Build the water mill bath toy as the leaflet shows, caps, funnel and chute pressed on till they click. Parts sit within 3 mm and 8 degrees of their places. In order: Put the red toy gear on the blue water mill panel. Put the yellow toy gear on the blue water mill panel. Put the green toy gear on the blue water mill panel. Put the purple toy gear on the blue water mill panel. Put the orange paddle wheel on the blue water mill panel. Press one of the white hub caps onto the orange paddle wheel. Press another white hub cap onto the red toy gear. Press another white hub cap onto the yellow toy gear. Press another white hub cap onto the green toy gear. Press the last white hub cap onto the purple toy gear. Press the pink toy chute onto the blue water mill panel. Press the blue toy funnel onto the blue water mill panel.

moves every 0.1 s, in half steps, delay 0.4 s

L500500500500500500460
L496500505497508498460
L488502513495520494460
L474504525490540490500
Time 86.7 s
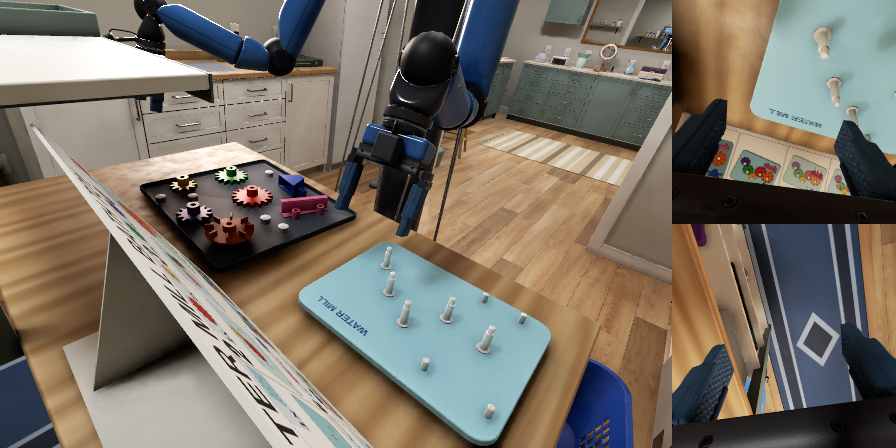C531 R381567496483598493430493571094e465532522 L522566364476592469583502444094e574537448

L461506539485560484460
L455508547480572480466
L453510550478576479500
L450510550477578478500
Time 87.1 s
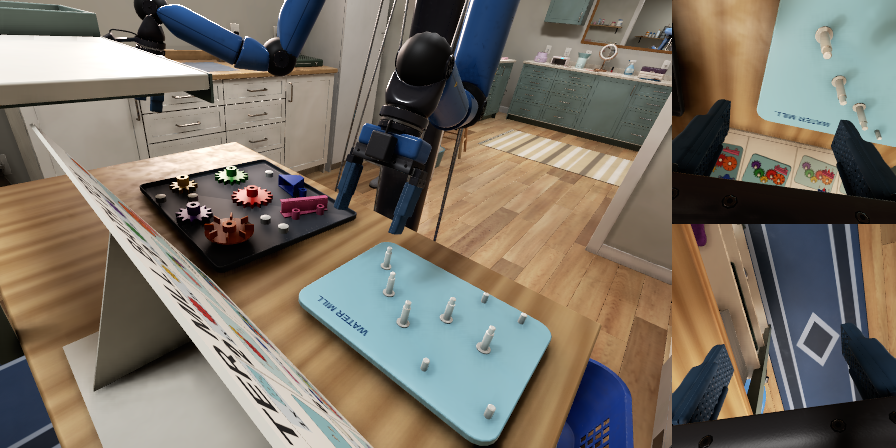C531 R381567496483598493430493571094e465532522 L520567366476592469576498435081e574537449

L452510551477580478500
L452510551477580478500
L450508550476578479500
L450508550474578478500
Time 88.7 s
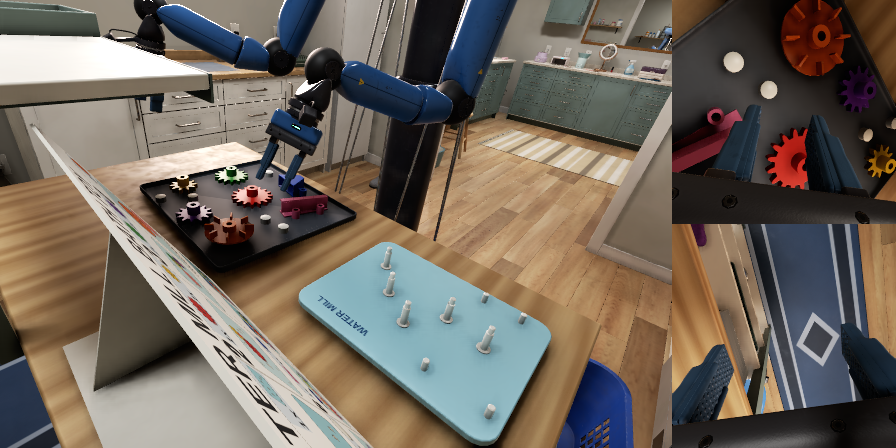C531 R381567496483598493430493571094e465532522 L476576410463588470408468521040e572538458

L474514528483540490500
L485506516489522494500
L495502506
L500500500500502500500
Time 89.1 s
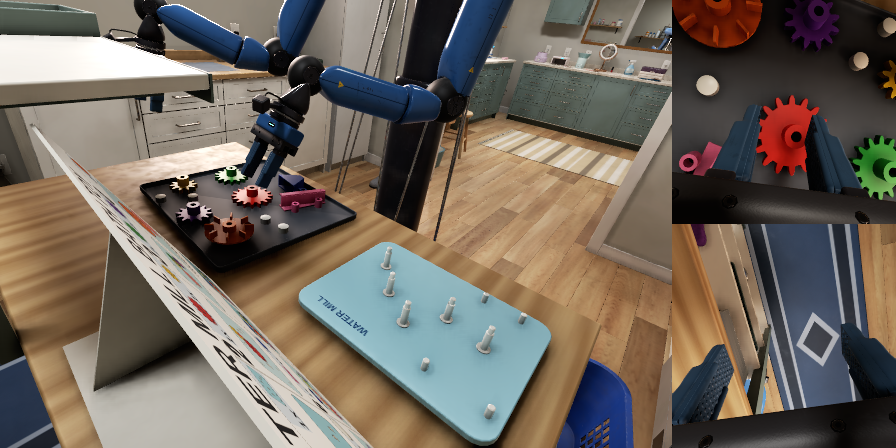C531 R381567496483598493430493571094e465532522 L465581422459586470434495575040e567537459

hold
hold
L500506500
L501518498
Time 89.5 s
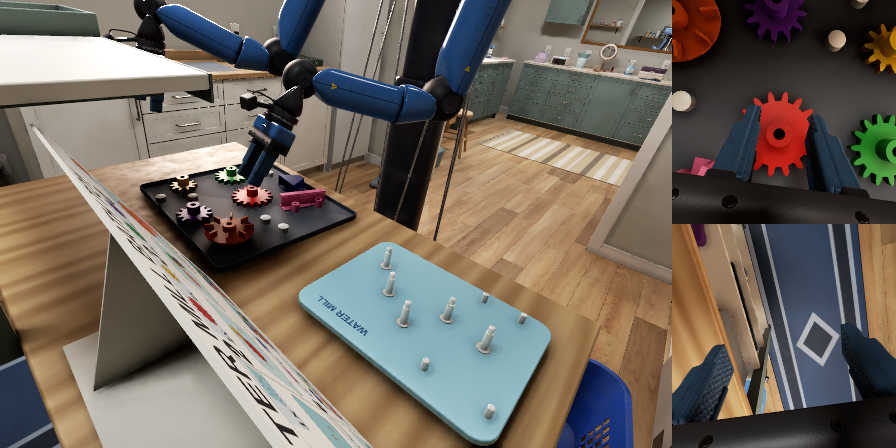C531 R381567496483598493430493571094e465532522 L463582424458586470442500581040e566537459

L503526500
L503528500
L501518498
hold
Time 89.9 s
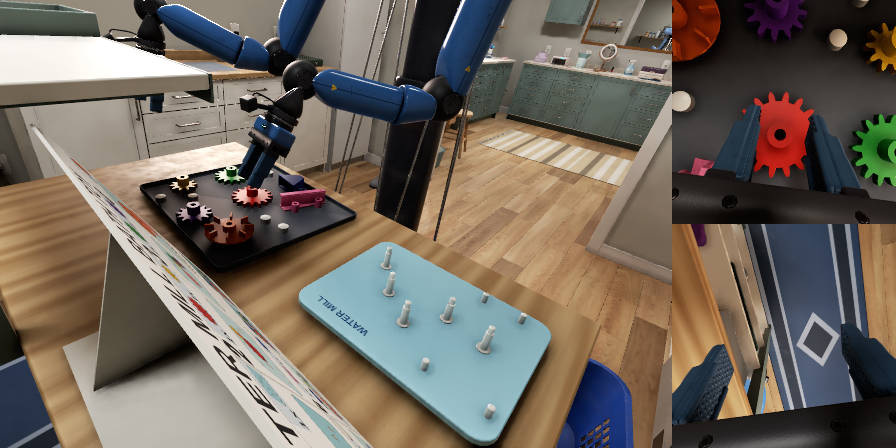C531 R381567496483598493430493571094e465532522 L463583424458586470442500582040e566537459

L500500500
L500500500502500501460
hold
hold
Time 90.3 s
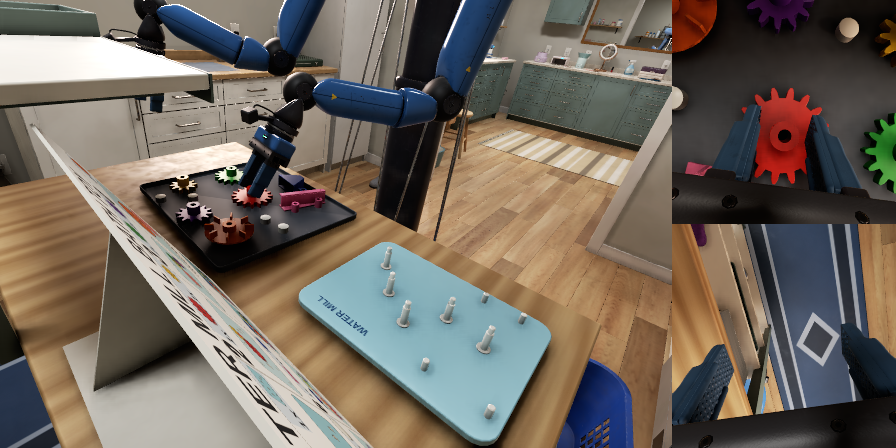C531 R381567496483598493430493571094e465532522 L463588423458586470442500582040e566537459

hold
hold
hold
hold
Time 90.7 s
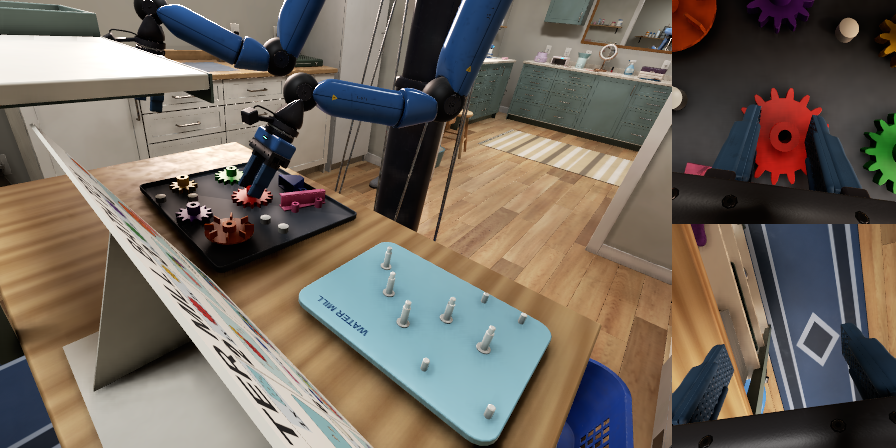C531 R381567496483598493430493571094e465532522 L463588423458586471442499582040e566537459

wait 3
L500484500
L503468500
L509456492500498500500
L520452480500494500500
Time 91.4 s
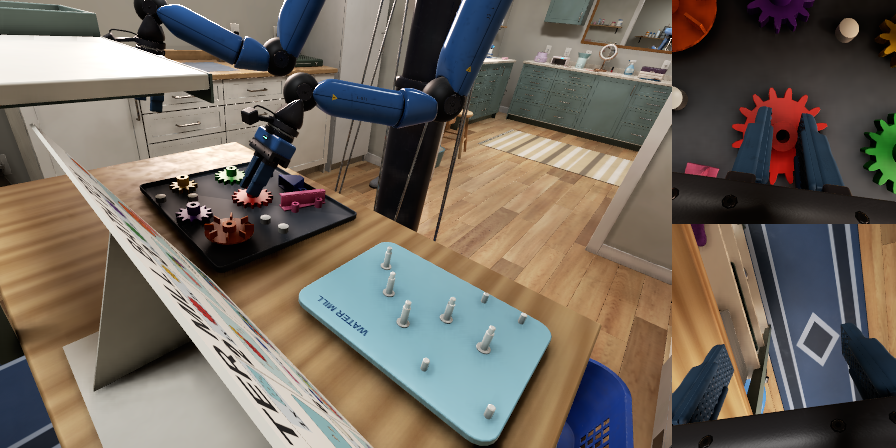C531 R381567496483598493430493571094e465532522 L463588423458586471442499582023e566537459

L543462459501486498500
L563476439502480497500
L571482431502478497500
L574482428501476496500
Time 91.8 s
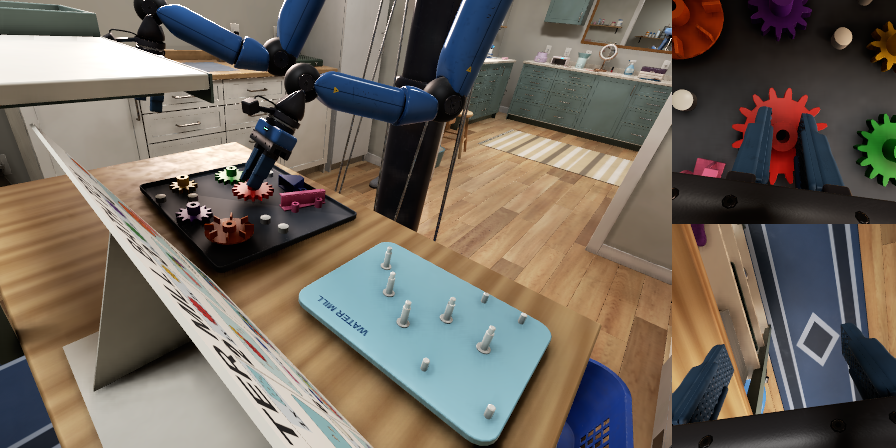C531 R381567496483598493430493571094e465532522 L464582423458586471442499581023e567537459

L577484427500476497500
L575484426500476497500
L574484428500476497500
L575486426500476497500
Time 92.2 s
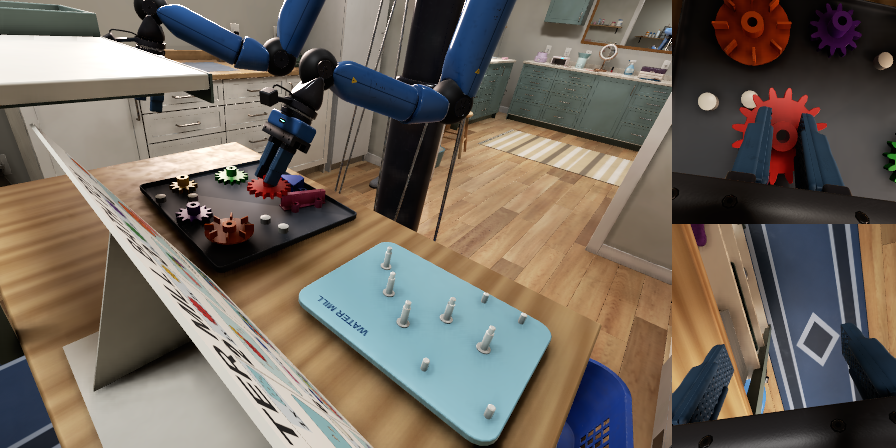C531 R381567496483598493430493571094e465532522 L476575411463587467432499573023e571538458

L575486426498476499500
L577488427498474499500
L577490427498474499500
L575492426498476499500
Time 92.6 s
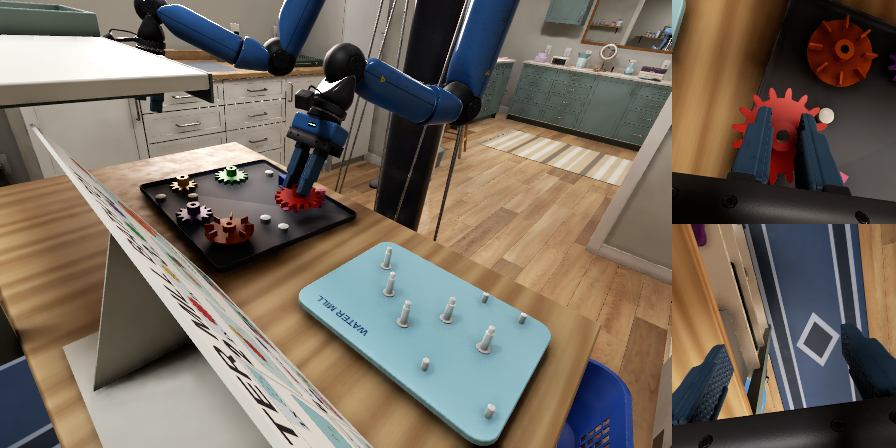C531 R381567496483598493430493571094e465532522 L493572395471588462420500560023e576539458

L575496426497476500500
L575500426497476500500
L575502426497476500500
L578504426497476500500
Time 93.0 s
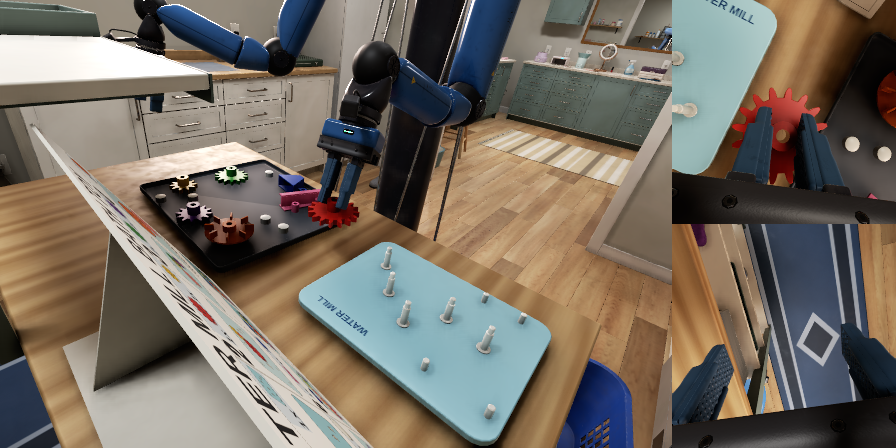C531 R381567496483598493430493571094e465532522 L509569379479588457410500544023e577539458

L577508427497476500500
L574508428497476500500
L571510431497476500500
L566510435497478500500
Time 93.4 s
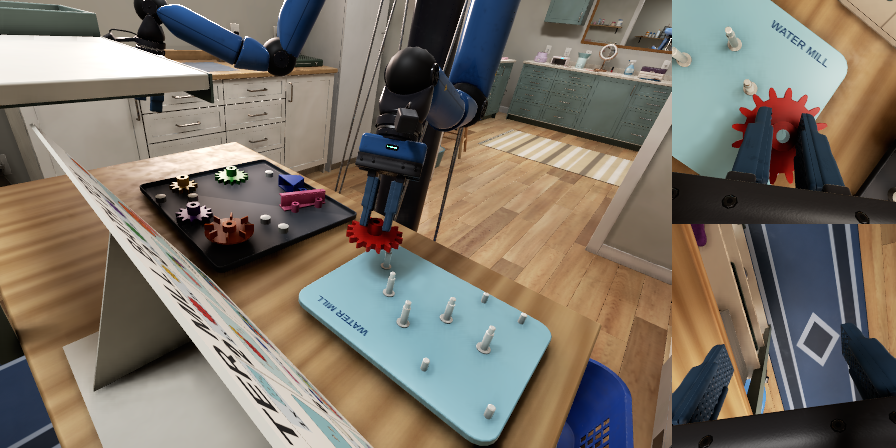C531 R381567496483598493430493571094e465532522 L526569362487587453404500527023e577538454

L550510453497484500500
L530506470497490500500
L515502486
hold
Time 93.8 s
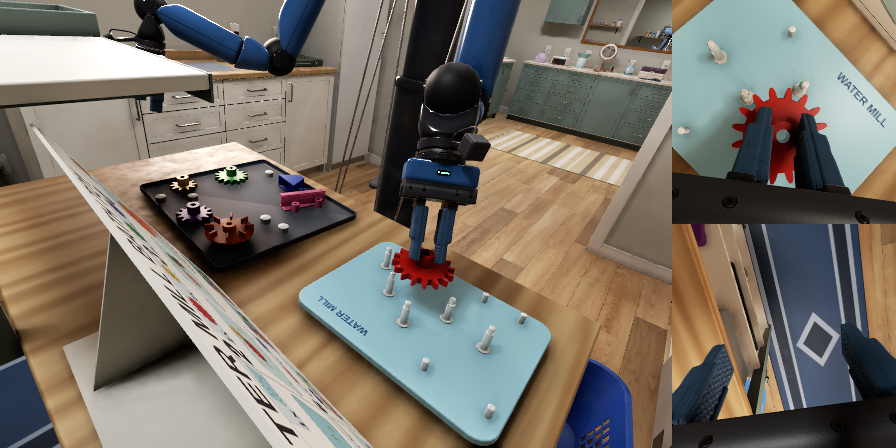C531 R381567496483598493430493571094e465532522 L542571347495586450400499509023e576538448

L500498500
hold
L498500499
L500508497
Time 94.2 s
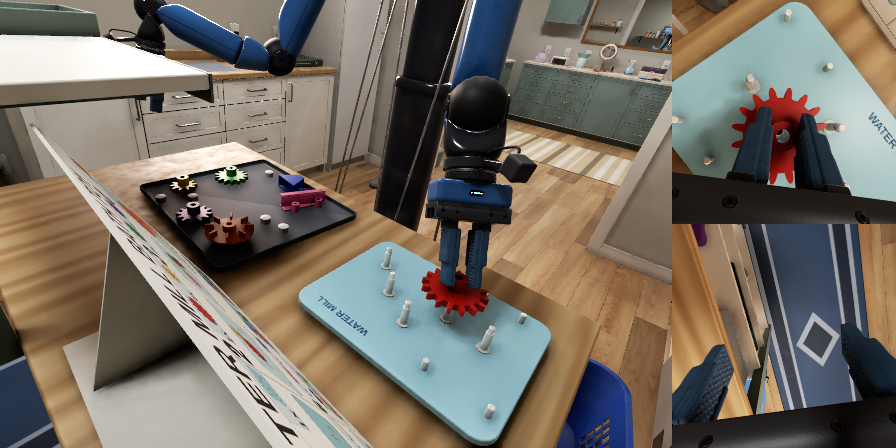C531 R381567496483598493430493571094e465532522 L550573339499586448400499501023e576537444

L500516497
L501520498
L500522500
L500526500
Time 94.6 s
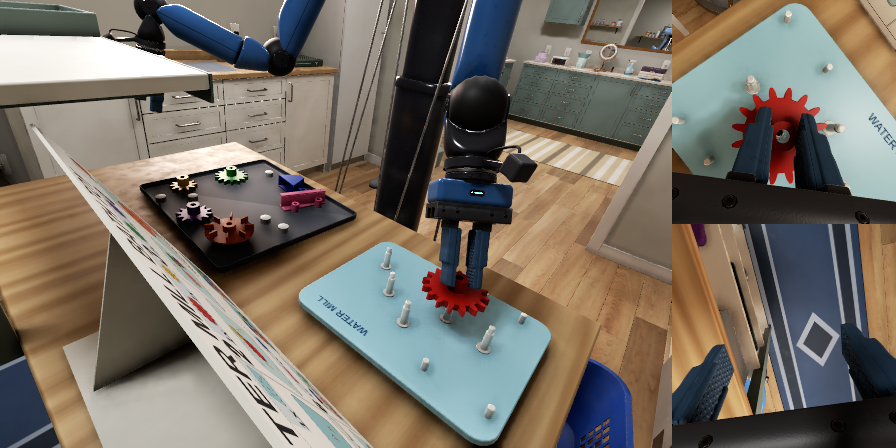C531 R381567496483598493430493571094e465532522 L550573339499586448400499501023e576537444

L500530500
L500530500500498500500
L500526500
L500514500
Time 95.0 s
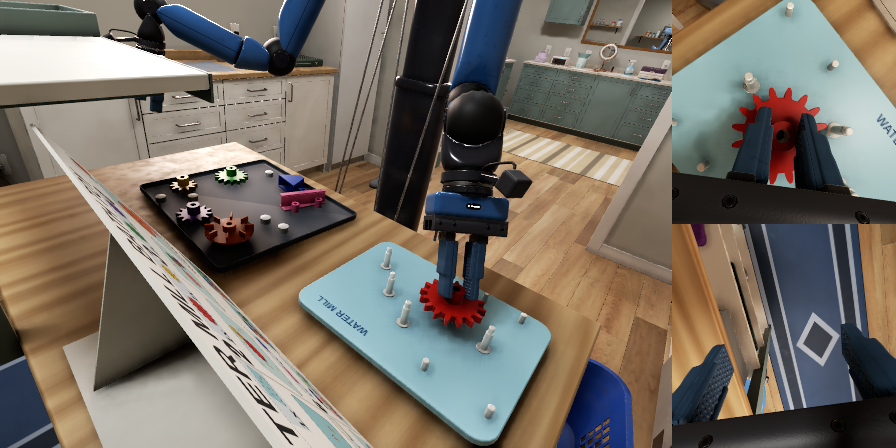C531 R381567496483598493430493571094e465532522 L550579339499586448400499501023e576537444

hold
L500502500
hold
L500502500500500500512
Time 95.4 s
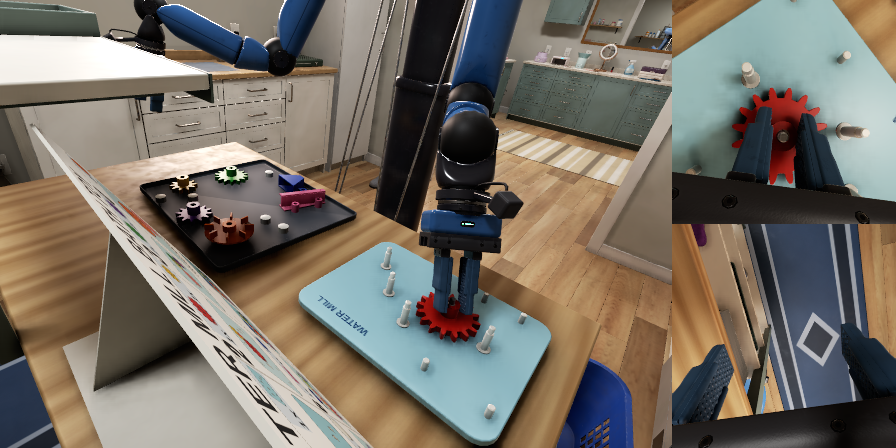C531 R381567496483598493430493571094e465532522 L550584338500586448400499500023e576537444

hold
hold
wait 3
L500496500
L500482500
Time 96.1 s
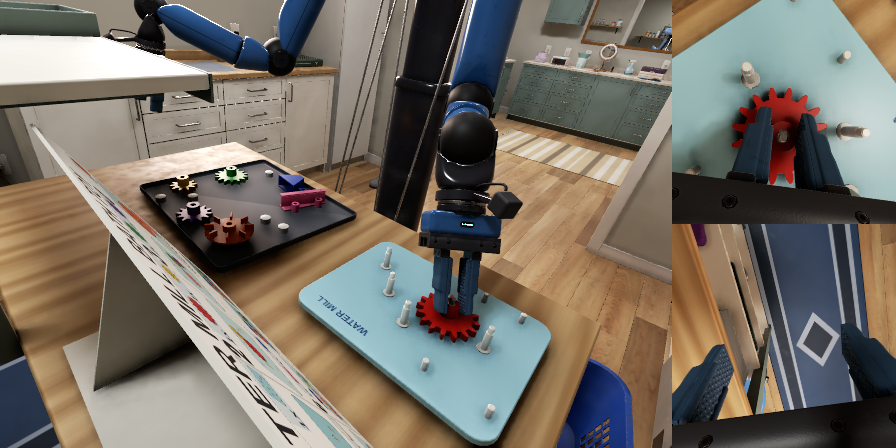C531 R381567496483598493430493571094e465532522 L550584339499585448400499500027e576537445

L498466503500502500505
L483460512501506498500
L466462525504508498500
L442472541504514498500
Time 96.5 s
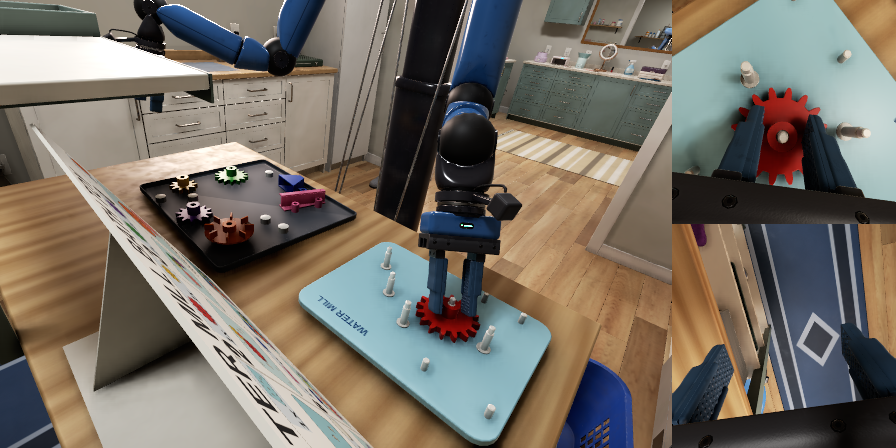C531 R381567496483598493430493571094e465532522 L550584338499586448400499500035e576537444

L421484556504520498500
L411490563507524498500
L409492565506524499500
L409494565506524499500
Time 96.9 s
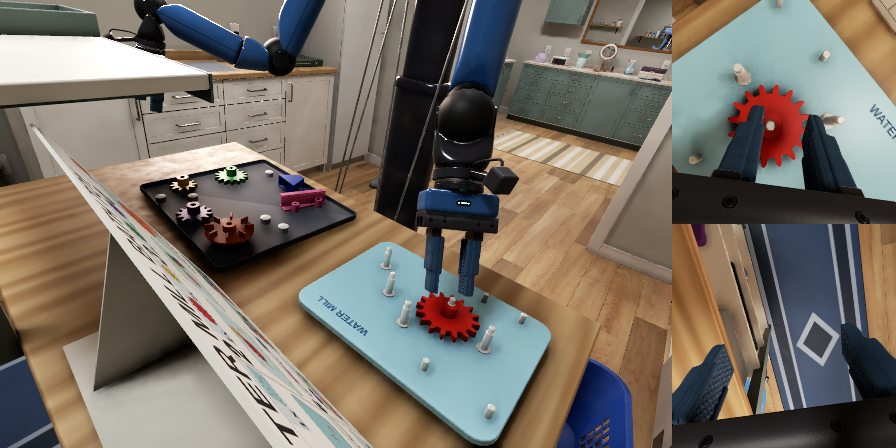C531 R381567496483598493430493571094e465532522 L547576341498586449400500503036e576537445

L409496565504524498500
L409498565503524500500
L408500566504524501500
L408502566504524501500
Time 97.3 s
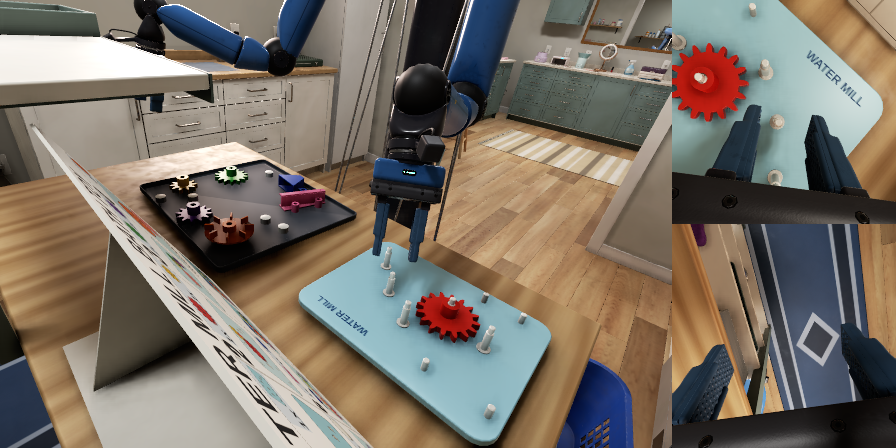C531 R381567496483598493430493571094e465532522 L528573354492588453402501520040e574537449

L409504565504526501500
L409506565502526501500
L409506565502524501500
L409508565502524501500
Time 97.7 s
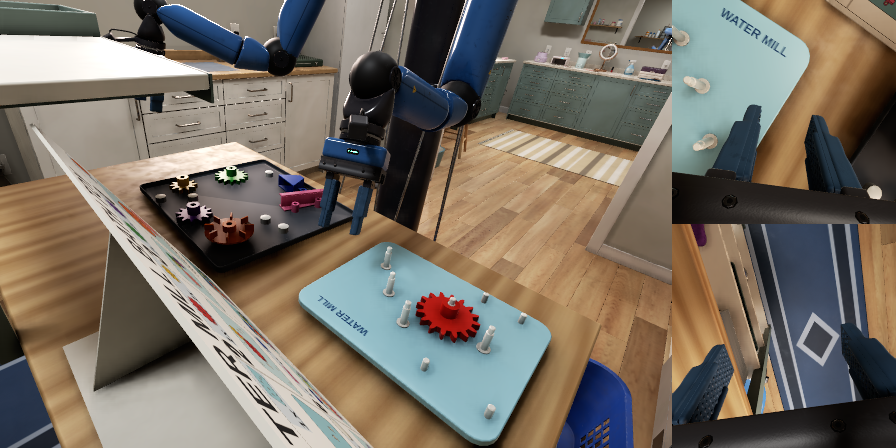C531 R381567496483598493430493571094e465532521 L506573371484589458408502539040e570537450

L409508565502524501500
L409508565500524503500
L409510565502524504500
L411510563500524503500
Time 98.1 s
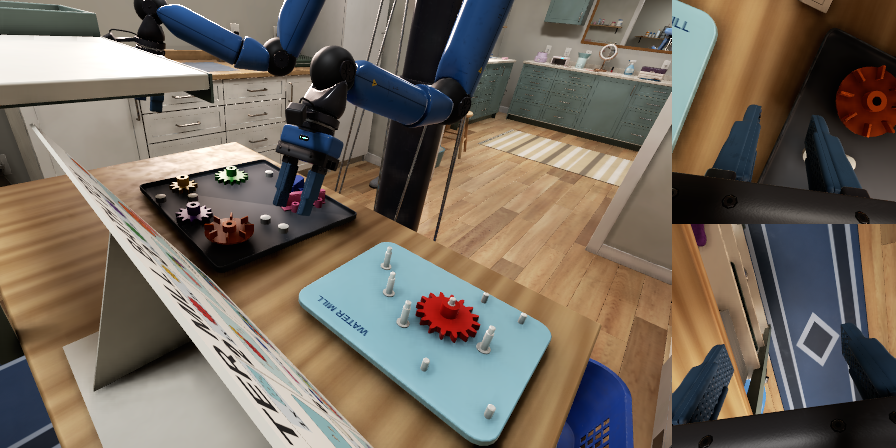C531 R381567496483598493430493571094e465532522 L488574383477590462416501554040e565536451

L411508563499524504500
L409510565499524504500
L412510564499524504500
L412510564496524505500
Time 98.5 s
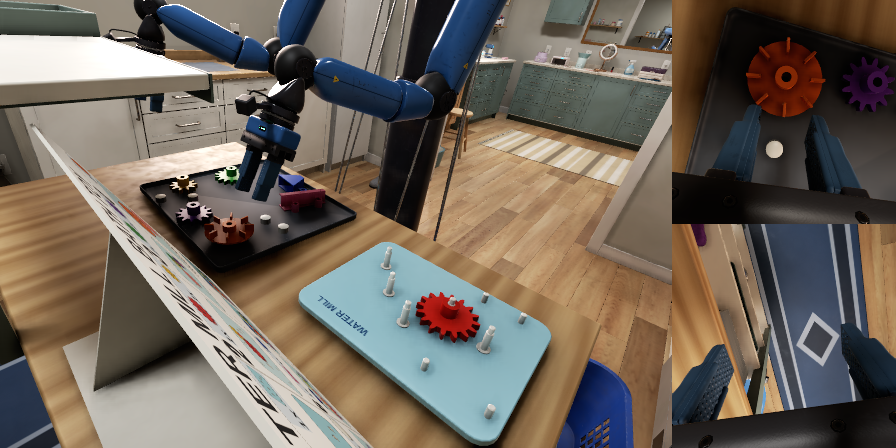C531 R381567496483598493430493571094e465532522 L465576399469590468429500570040e555534451

L411510563496524505500
L413510563498524506500
L420510557498522506500
L441508543498516503500
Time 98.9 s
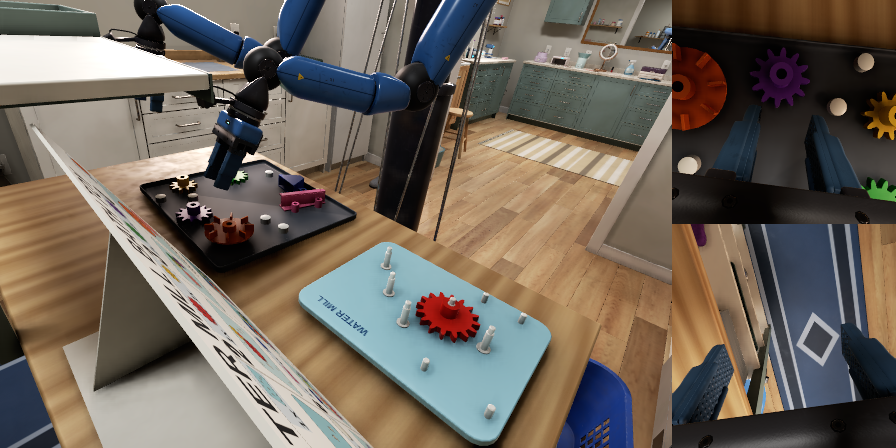C531 R381567496483598493430493571094e465532522 L448578412463589473441500580040e546531451

L462504527498510503500
L480500513500506503500
hold
hold
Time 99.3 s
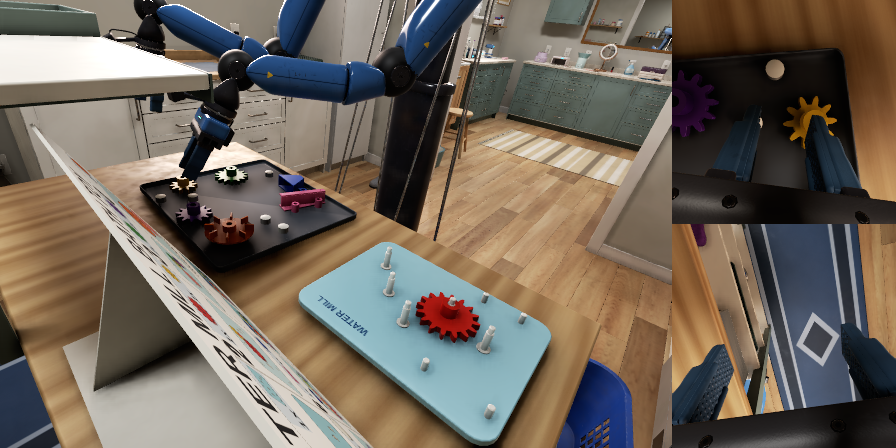C531 R381567496483598493430493571094e465532522 L429581426455587478456500590040e534524453

hold
L501512498
L501524498
L503528500499500502500
